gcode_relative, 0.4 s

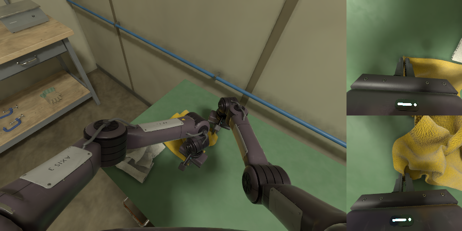R 610 -219 815, 3 7 -100, 38 92 7, 6. L 439 -76 815, 5 5 -100, 64 77 7, 4. Base. Head 0 52. Camera 130 -1 1559, 61 0 -79, 0 -100 0

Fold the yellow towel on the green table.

T1 G91 G1 X2.4 Y1.4 Z25.8 A0.6 B-0.2 C-2.8 S0.0
T2 G91 G1 X1.5 Y0.4 Z26.5 A0.7 B0.0 C-0.1 S0.0
